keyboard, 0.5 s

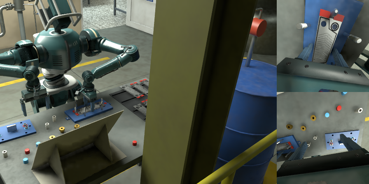R -471 871 1270, 1 100 0, -77 0 -63, 110. L -244 1013 1535, 0 100 0, -63 0 78, 68. Base. Camera 1041, 3 50 87, 100 -6 0

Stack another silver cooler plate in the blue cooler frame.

L> r26 x1
